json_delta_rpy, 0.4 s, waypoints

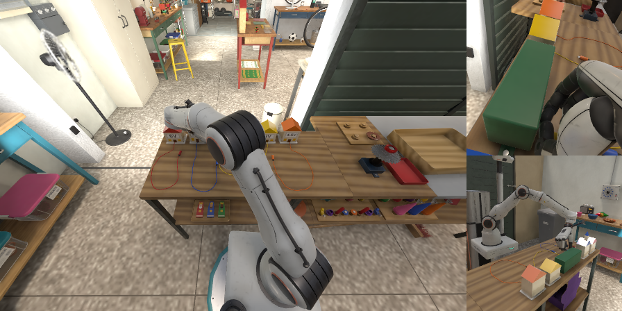R 638 286 900, 38 -3 -92, -6 -100 1, 0, tips 22 59 152, 27 72 155, 9 64 89, -14 61 80, -31 59 72. Camera 18 163 1516, 64 4 -77, 6 -100 0

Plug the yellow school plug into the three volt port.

{"arm": {"position": {"x": -26.4, "y": -0.9, "z": -2.6}, "rotation": {"roll": 0.0, "pitch": -2.4, "yaw": 1.2}, "grip": 0.08, "thumb": {"thumb_x": 2.3, "thumb_y": -18.1, "thumb_z": 4.1}, "index": {"index_x": -2.2, "index_y": 18.4, "index_z": 1.1}, "middle": {"middle_x": -0.5, "middle_y": -2.7, "middle_z": 13.2}, "ring": {"ring_x": 0.1, "ring_y": -3.2, "ring_z": 10.9}, "little": {"little_x": 1.7, "little_y": -3.6, "little_z": 9.7}}}
